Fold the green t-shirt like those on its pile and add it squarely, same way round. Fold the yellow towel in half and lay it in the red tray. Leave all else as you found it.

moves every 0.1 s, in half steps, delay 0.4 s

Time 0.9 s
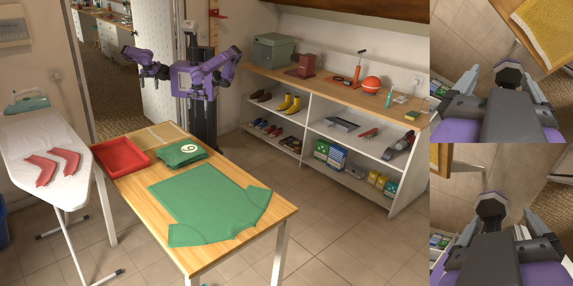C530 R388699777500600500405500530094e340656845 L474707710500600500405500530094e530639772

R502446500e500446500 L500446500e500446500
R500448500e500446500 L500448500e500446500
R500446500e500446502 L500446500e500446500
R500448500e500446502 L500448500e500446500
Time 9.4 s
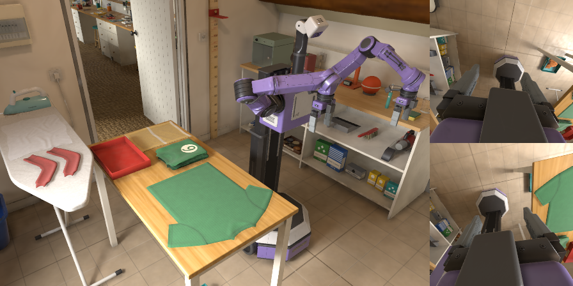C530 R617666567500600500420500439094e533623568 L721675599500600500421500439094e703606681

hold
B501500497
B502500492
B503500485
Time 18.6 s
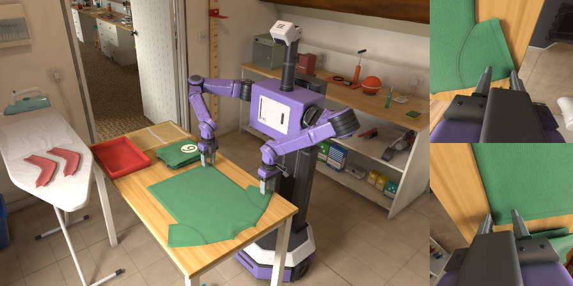C530 R493738601500600500421500439044e474658679 L562738546500600500579500561041e616630509

R500510502500500500497 L500508500
hold
R500506502502500498490 L500506500
hold
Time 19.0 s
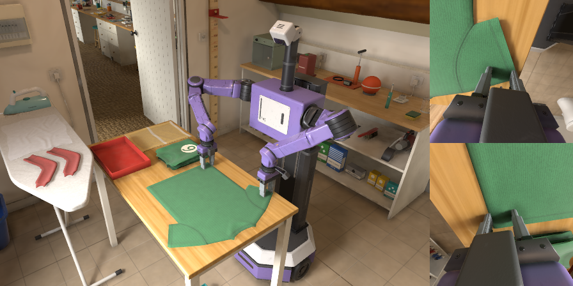C530 R492741601500600500421500439043e474659679 L562741546500600500579500561041e614632509

R500506502502500498510 L500504500
R500506502500500498500
hold
hold
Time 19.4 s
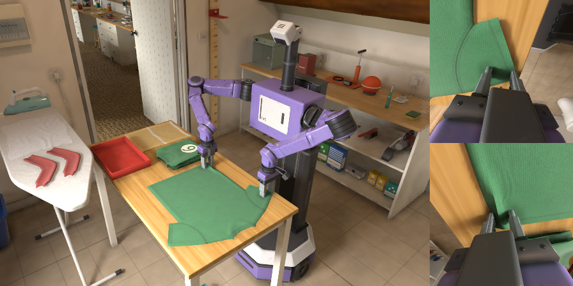C530 R492741601500600499421499439032e474659679 L562741546500600500579500561041e614632509

hold
hold
hold
R498506500502500498495 L500504500500500500496
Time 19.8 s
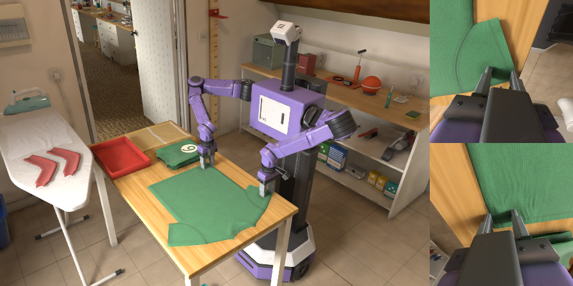C530 R492741601500600499421499439042e474659679 L562741546500600500579500561041e614632509

L498504500
R497506497502500498495 L497504497500500500493
L495504497
R495506497500500498496 L495504495500500500495
R495506497 L493504494
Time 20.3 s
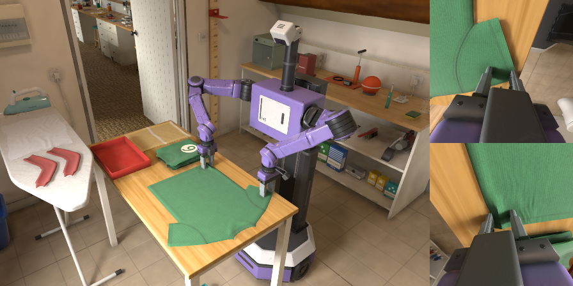C530 R492741601500600499421500439037e474659679 L562741546500600500579500561037e614632509

R495506497500500500495 L495504495500500500496
R495506497 L493504494
R495506497500500500496 L495504495500500500495
R495506497 L493504494
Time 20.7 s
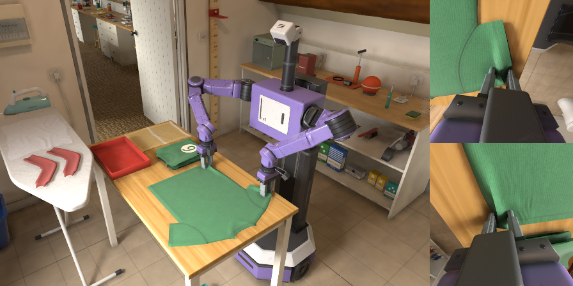C530 R491741601500600500421500439028e474659679 L561741546500600501579500561028e614632509

R495506497500500498495 L495504495500500500495
R495506497 L493504494
R495506497502500498496 L495504495500500500496
R495506495 L493506494
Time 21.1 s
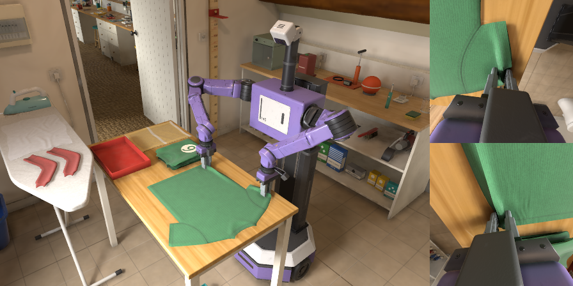C530 R490741600500600499421499439019e474659678 L561741545500600501579500561019e614632509

R495506495502502500497 L495504495500500500497
R493506494 L493504494
R495506497500500500500 L495504495498500500495
R493506496 L493504494
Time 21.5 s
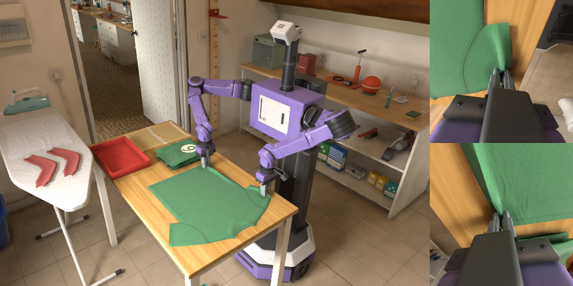C530 R490741600501600500421500438010e474659678 L560741545500600501579500561010e614632509

hold
hold
L497506497
R498508500 L498506498
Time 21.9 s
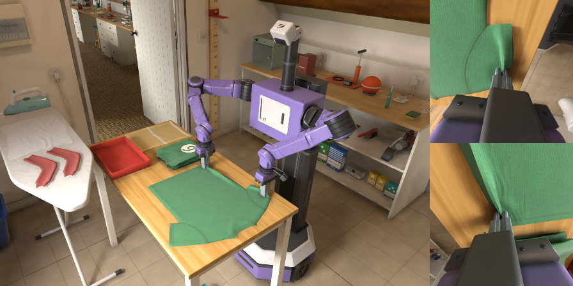C530 R489741599500600500421500439005e474659677 L559741544500600500579500561004e613632509

hold
R498506500
L498504498
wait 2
R497502497 L495492495502500498500
R495498497502502498500 L491478492503500497500
R495492497 L486464489
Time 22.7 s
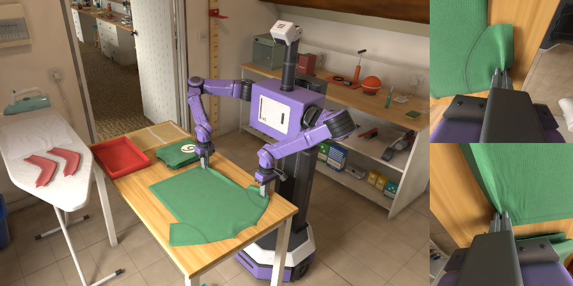C530 R489741599500600500421500438005e474659677 L559741544500600500579500561004e613632509

R495486497503502497495 L484454488503500497500
R493482494503500497500 L480448488503500495500
R491480494503500497500 L477446483503500495500
R490482492505500495500 L470446477503502495500
R488482491 L467448473505500495500
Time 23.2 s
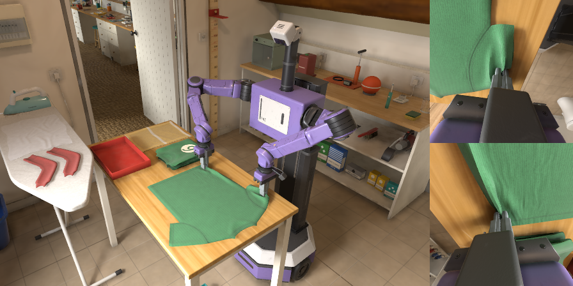C530 R488740598501600501421501439005e474659677 L557738543501600501579499561004e614631509

R488482489505500495500 L462448469505500495500e498494502
R486482489503500495500 L460450469503500495500e489496502
R486484487503500495500 L456454466503500495500
R484486488503500495500 L454458466503500495500
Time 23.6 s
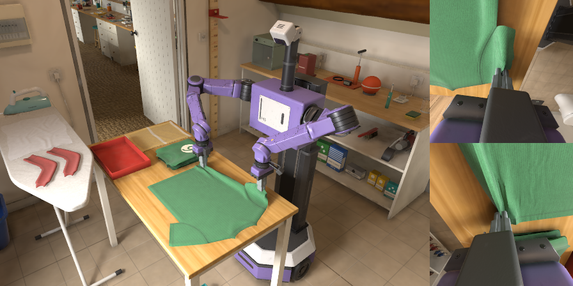C530 R487737598503600502421504439003e474657675 L554729540503600503579496561004e616627511

R484488488505500495500 L453462463505500495500
R484488488 L453466463
R484490486503500497500 L455472464503500497500
R484492488503500497500 L456476464503500497500
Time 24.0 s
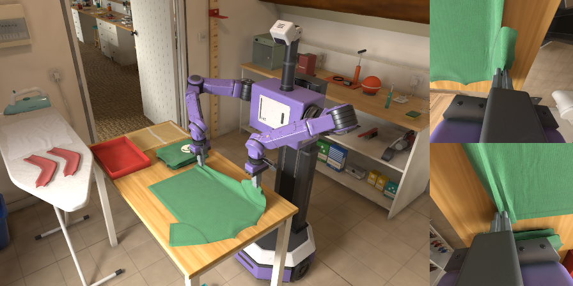C530 R485734596506600505421508439003e474656673 L547720535507600505579492561004e615626512

R486494489503500497500 L458482469503500497500
R488496491503500497500 L463488474503500497500
L476494480
hold
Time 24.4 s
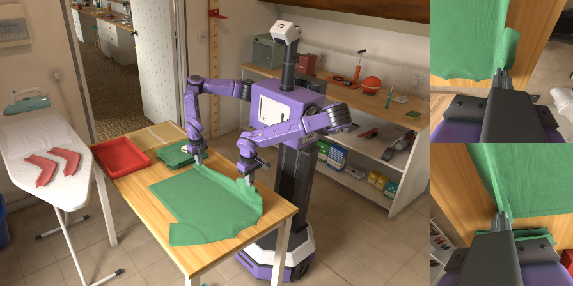C530 R482732594509599507421511440003e474655671 L539714529509599507579488561004e610626513

R500500500 L497498497
hold
hold
hold
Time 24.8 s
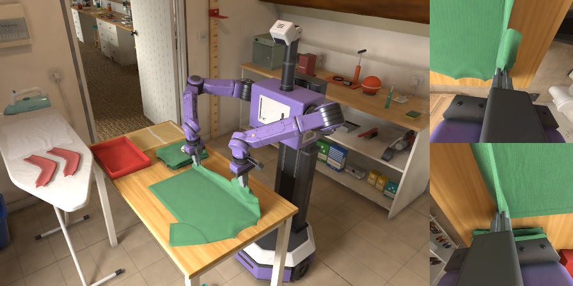C530 R480731592511599508421514440003e474654668 L532712524511599509578486560004e604626514

hold
hold
hold
hold
hold
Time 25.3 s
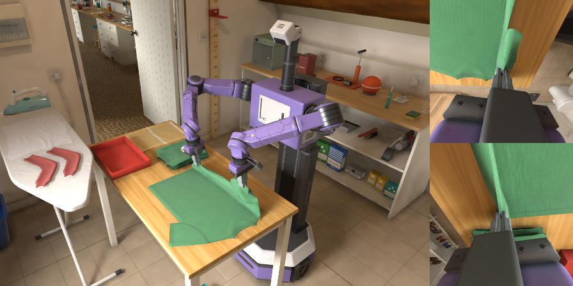C530 R479732592511599508421514440003e474655668 L532712523511599509578486560004e604626514

R497500497503500495500 L491502492503500497500
R495500495506500491500 L481506486506500493500
R491502494509500488500 L470510477508500490500
R490504492511498486500e502512472 L465514474509500486500e444534502
R488506491514500484500 L462518469512500484500e436544505
R490506492514500483500 L460522467514500483500
R490504492514500483500 L458528467514500483500
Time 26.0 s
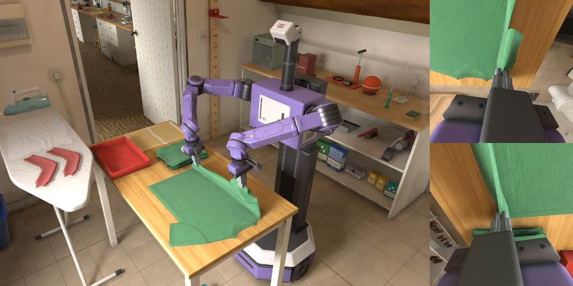C530 R479731592513599510422516440003e474655667 L531712522513599510578484560004e602627514

R490506492514500481500 L458532467514500483500
R490506492516500481500 L460536469514500481500
R490508492516500481500 L461538471514500481500
R491508492514500481500 L467538474514500483500
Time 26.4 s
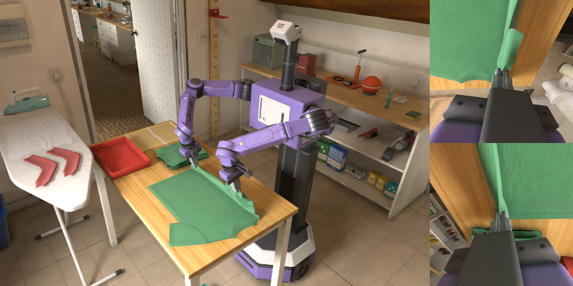C530 R477732590522596517424527441003e474657661 L525715518522596517576473559003e591634515

R493508494514500483500 L470538477514500484500
R493506494514500484500 L477532483511500486500
R493508494514500484500 L488524491
R495508497511500486500 Le465566550
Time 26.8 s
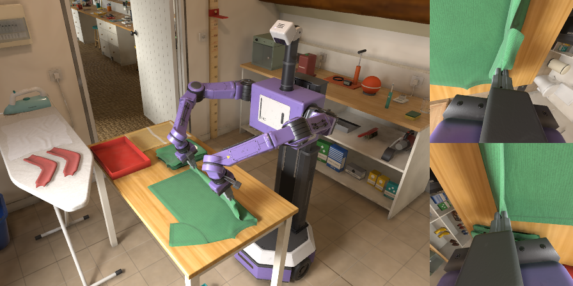C530 R475733589532591525427541445003e476659653 L518720512533591525572459556003e577646520

Le487528524
R500500500503500495500 Le491518514
Le494514511
Le494512511
